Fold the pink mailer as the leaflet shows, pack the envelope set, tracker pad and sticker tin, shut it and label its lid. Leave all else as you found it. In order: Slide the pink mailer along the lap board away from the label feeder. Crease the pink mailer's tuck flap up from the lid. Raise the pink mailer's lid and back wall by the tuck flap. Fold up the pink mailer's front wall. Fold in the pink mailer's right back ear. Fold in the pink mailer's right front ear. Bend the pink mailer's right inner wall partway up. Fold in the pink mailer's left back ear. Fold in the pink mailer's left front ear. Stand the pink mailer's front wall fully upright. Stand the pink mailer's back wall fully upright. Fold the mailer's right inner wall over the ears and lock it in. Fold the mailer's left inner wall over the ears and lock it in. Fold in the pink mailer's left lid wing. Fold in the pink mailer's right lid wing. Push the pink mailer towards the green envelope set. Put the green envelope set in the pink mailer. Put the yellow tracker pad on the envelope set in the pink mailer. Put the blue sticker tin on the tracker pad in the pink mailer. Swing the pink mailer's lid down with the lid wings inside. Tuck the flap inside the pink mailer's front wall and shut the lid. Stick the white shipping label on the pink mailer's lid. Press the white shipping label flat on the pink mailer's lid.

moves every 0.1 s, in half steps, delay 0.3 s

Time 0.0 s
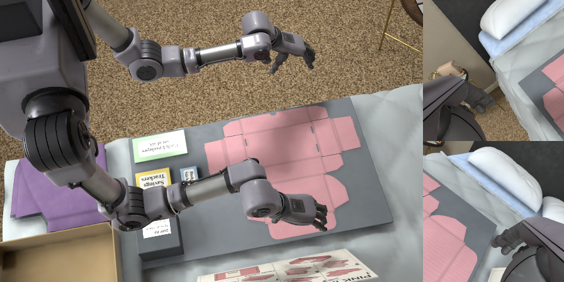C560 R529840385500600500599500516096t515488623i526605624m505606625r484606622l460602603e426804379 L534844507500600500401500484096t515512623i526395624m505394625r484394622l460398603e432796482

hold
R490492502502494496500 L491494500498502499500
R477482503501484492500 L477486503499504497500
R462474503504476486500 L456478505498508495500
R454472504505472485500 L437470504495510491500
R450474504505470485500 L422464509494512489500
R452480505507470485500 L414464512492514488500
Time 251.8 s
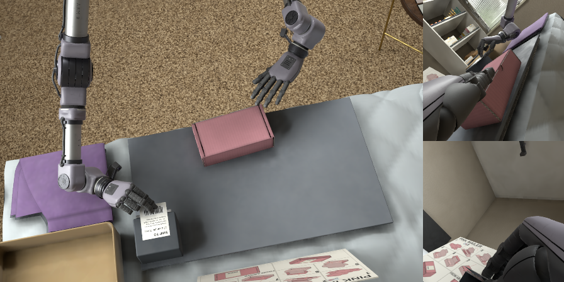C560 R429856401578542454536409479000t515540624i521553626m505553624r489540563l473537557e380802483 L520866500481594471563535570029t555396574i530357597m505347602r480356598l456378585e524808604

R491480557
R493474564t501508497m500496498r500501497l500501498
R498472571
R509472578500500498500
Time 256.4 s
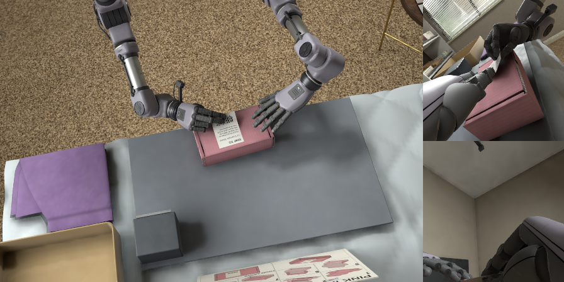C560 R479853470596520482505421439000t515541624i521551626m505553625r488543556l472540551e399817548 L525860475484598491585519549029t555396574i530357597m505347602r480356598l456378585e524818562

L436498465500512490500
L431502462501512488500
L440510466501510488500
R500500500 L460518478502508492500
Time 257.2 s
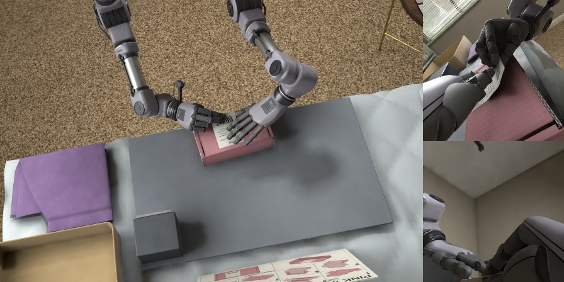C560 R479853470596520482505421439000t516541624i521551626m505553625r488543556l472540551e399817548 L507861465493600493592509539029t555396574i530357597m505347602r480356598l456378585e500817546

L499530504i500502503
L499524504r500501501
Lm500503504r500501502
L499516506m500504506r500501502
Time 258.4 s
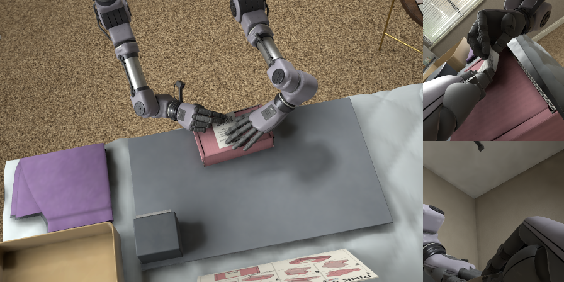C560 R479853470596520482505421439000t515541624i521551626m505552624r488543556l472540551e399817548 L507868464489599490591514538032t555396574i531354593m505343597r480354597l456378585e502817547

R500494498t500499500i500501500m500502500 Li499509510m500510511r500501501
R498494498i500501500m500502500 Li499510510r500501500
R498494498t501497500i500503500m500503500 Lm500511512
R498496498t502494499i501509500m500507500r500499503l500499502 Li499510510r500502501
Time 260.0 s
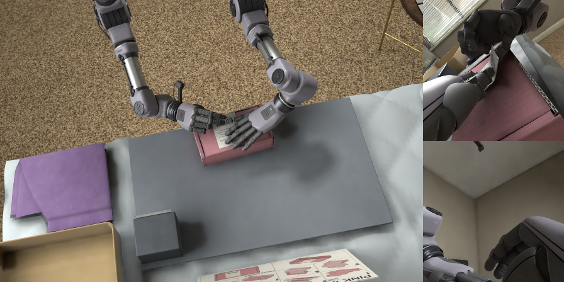C560 R479851468596520482505421439026t515524624i522565625m505565625r489540566l473538559e399818548 L506868464488599490592515538030t555396574i530357597m505345600r480355598l456378585e502817547

R494500515t501503500 Lr500500499
R491500521 Li499509510m500514514r500499498
R488500524t502503500 Li499509509
R481500529t504503500 Li499509509r500498496
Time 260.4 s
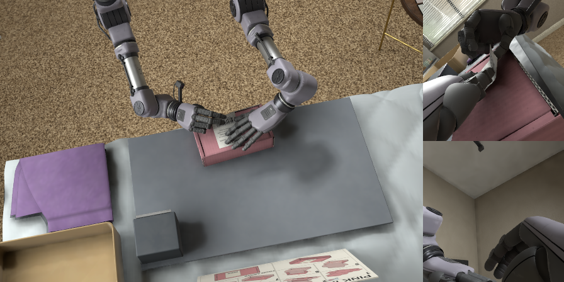C560 R479851469596520482505421439023t515527624i522565625m505565625r489540566l473538559e399817549 L506867464488599490592515537029t555396574i530357597m505346601r480357600l456378585e502817547

R475498529t502501500 Li499508508m500514514r500498496
R470496522t499500500 Lr500498496
R469494520 Lm500515514r500499496
R476496513 L505518507i499507507m500514513r500499496
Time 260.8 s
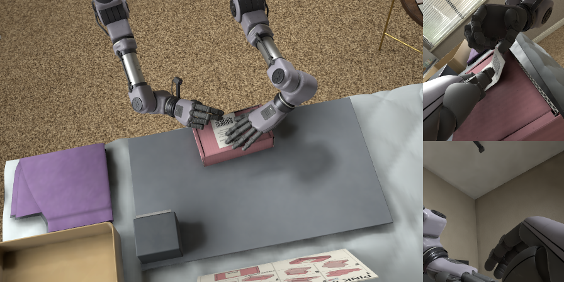C560 R477851473596520482505421439020t516529624i522565625m505565625r489540566l473538559e397816552 L506867464488599489592515537029t555396574i530358598m505346601r480356599l456378585e502817547

Lr500499497
Lm500515514r500500501
Li499507507r500500502
R500500502 Lm500516515
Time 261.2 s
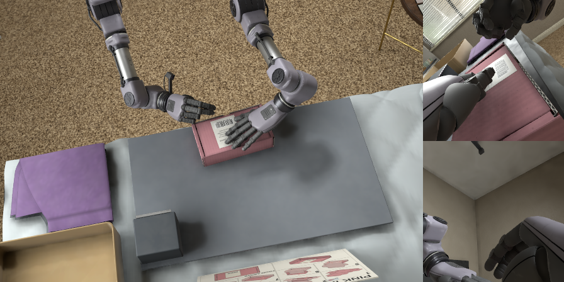C560 R471850476596520482505421439020t515529624i522565625m505565625r489540566l473538559e392815556 L506867464488599490591515537029t555396574i530358598m505346601r480356597l456378585e502817547

Li499507506
Li499506506
R499500504
Lm500517516
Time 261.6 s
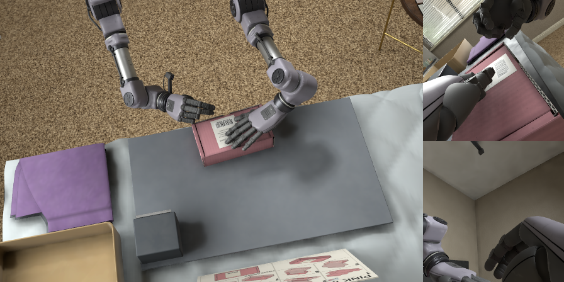C560 R471849476596520482505421439020t515530624i522565625m505565625r489540566l473538559e392815555 L506867464488599490592515537029t555396574i530358598m505346601r480355597l456378585e502817547

Li499506506
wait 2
R494500501496500509500t500503500i500498500m500497500 Li499505505m500518516
R488498497492500519500t500505500i500497500m500495500
R484496496488498526500i500497500m500495500 Lm500518517
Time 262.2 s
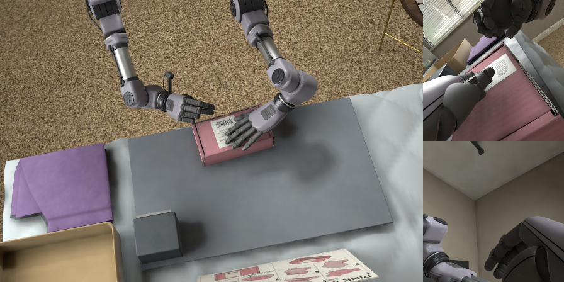C560 R471849477596520482505421439020t515530624i522565625m505565625r489540566l473538559e392815556 L506867464488599490592515537029t555396574i530358598m505346601r480355597l456378585e502817547

R484496496483496529500t500505500i500496500m500495500 Lm500518517
R484496496481496530500t500504500m500495500
R483496494480496532500t500504500i500496500m500495500 Lm500519517
R483498492480494532500t500504500i500496500m500494500
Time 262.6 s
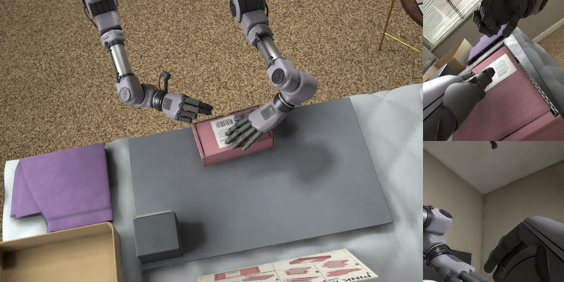C560 R468849476592534481519418446011t515535624i522562625m505559625r489540566l473538559e388814558 L506867464488599490592515537029t555396574i530358598m505346601r480355597l456378585e502817547

R486498491479492530500t500504500i500496500m500495500 Li499504505
R488498489479490528500t500505500i500496500 Lm500519517
R486498489481488530500i500496500
R487498487481486530500i500496500 Li499504504
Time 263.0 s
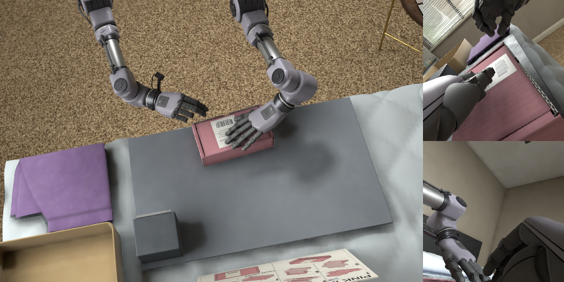C560 R465849474585549479537417458001t515539624i521558625m505553626r489540566l473538559e385813559 L506867464488599490592515537029t555396574i530358598m505346601r480355597l456378585e502817547

R487498485483484529500i500498500m500499499 Li499503504m500520518
R490500479491482529500t500506498i500498499m500497498r500500499l500500499
R494502474497480530500r500500497l500500497 Li500503503
R498504465503478530500t501505498 Li499507507
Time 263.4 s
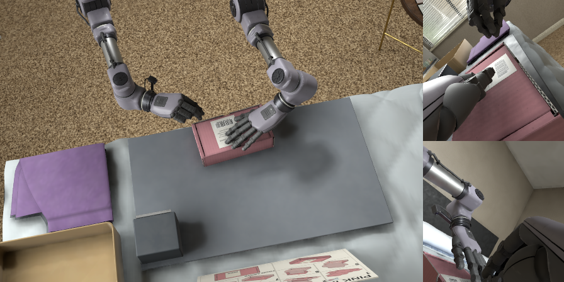C560 R462849471575563478557422474000t515542625i521554625m505551626r489540566l473538559e383813557 L506867464488599489592515537029t555396574i530358598m505346601r480355597l456378585e502817547

R502506455505478530500r500500497l500500498 Li499503503
R505512450505480530500r500501498l500501498 Li500502502
R506516454504484528500t500504499r500501498 Li500502500
R505522470502490519500
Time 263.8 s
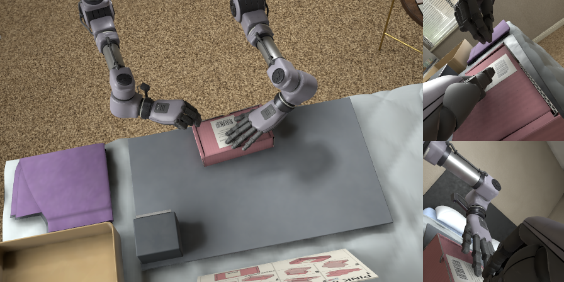C560 R460851463561579489578438487000t515543624i521554625m505551625r489540563l473538557e388817545 L506867464488599489592515537028t555396574i530359600m505347602r480355597l456378585e502817547

R503526488502496509500 Li500502500m500520517
R500532500 Li500503502
R500528502 L506520510507498489500i500503502
R497522503t500504499i500497499m500497499 L517530514502500498500i500502502
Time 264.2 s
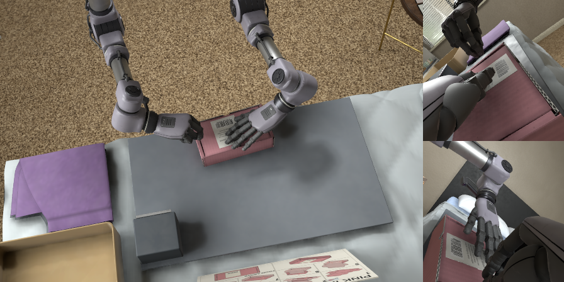C560 R461855457550586495586450492000t515543624i521554625m505551625r488541561l473539555e395819536 L506867464488599489592515537029t555396574i530358598m505346601r480355597l456378585e502817547

Rt500505498i499493498m500494498r500500499l500500499 L530540523498502510500m500521518
Rt499502499i499493498r500501497l500501498 L533544528496504518500
Rt499500500m500494498r500500498 L523540526496504516500
L496532516499502506500m500522520
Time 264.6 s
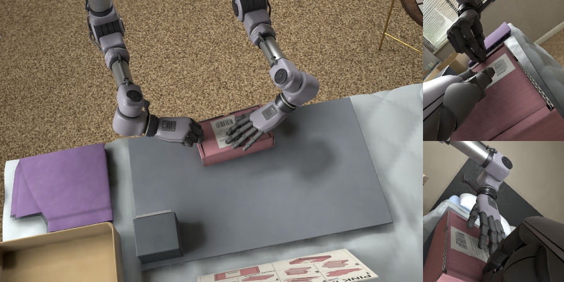C560 R461858456550586496586449492000t517550622i521558626m505552626r488541561l473539555e395819535 L507869464483598487591520536029t555396574i530358596m505345600r480355597l456378585e504818548

Rr500500501l500499500 L472522506i499504505
R499514506 L454518502m500523520
L445520500i499503505
L453520510
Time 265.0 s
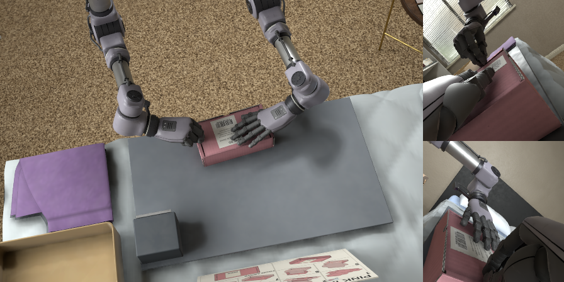C560 R461857456550586495586450492000t516548623i521557626m505550625r488541559l472539553e395819535 L507872465469593482587535533029t555396574i530357596m505347602r480355597l456378585e514818551

L462518522i499504505m500521517
L472520541i500502503m500520516
Rl500500501 L479520555m500519516
L495520556m500518515
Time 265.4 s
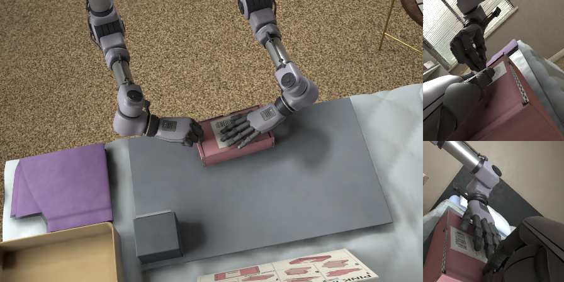C560 R461858456550586495586450492000t516548623i521557626m505550625r488542560l473539553e395819535 L500872465468593481587537533028t555396574i530357598m505348604r480355597l456378585e508818551

L514520548i500502502
L534518539
L550518534i500502502m500519516
L551516530i500501501
